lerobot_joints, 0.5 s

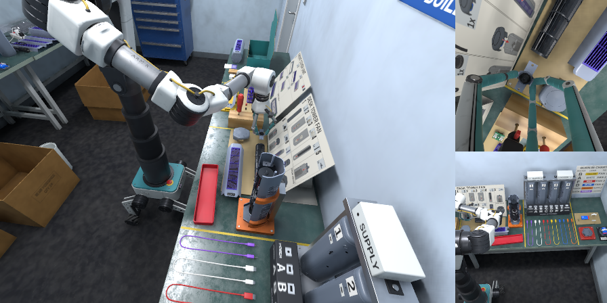R joints 55 11 -80 79 52 -82 -113, 592 45 68, 8 2 -100, -100 2 -8, 21, tips 0 -37 198, 4 6 197, -3 6 198. Torso joints 480. Base. Camera 500 -735 754, -5 67 -74, 99 12 4
{"j1.pos": 54.7, "j2.pos": 11.0, "j3.pos": -79.9, "j4.pos": 78.6, "j5.pos": 51.8, "j6.pos": -82.4, "j7.pos": -112.8, "grip.pos": 12, "thumb_x.pos": 0.0, "thumb_y.pos": -37.1, "thumb_z.pos": 198.4, "index_x.pos": 4.3, "index_y.pos": 5.6, "index_z.pos": 196.9, "middle_x.pos": -3.0, "middle_y.pos": 5.8, "middle_z.pos": 197.6, "t1.pos": 479.8, "forward.pos": 0.0, "left.pos": 0.0, "turn_left.pos": 0.0}

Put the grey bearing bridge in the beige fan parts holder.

{"j1.pos": 52.3, "j2.pos": 8.3, "j3.pos": -81.9, "j4.pos": 71.8, "j5.pos": 49.7, "j6.pos": -76.8, "j7.pos": -114.4, "grip.pos": 13, "thumb_x.pos": 0.0, "thumb_y.pos": -17.1, "thumb_z.pos": 194.4, "index_x.pos": -14.7, "index_y.pos": -8.4, "index_z.pos": 187.0, "middle_x.pos": 17.1, "middle_y.pos": -10.2, "middle_z.pos": 186.7, "t1.pos": 479.9, "forward.pos": -0.1, "left.pos": 0.0, "turn_left.pos": 0.0}
